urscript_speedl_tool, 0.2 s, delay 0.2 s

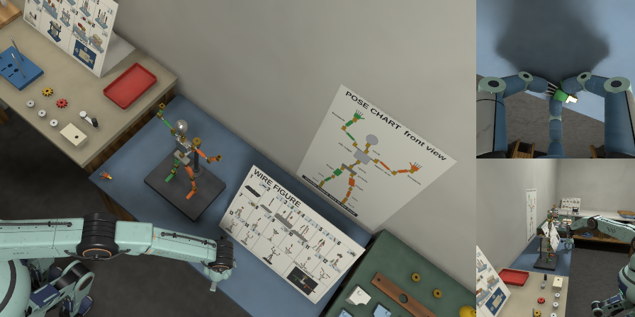R 68 1531 322, -1 100 0, 76 0 -65, 21, tips 0 -20 132, 16 9 131, -15 8 131. Base. Camera 2192, 8 89 44, 100 -9 0

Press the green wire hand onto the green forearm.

speedl(in_tool([0.001, 0.001, -0.029, 0.00, 0.00, 0.00]), a=5)
rq_move(244)
set_thumb([0.000, 0.000, 0.000])
set_index([0.000, 0.000, 0.000])
set_middle([0.000, 0.000, 0.000])
set_base([0.000, 0.000, 0.00])
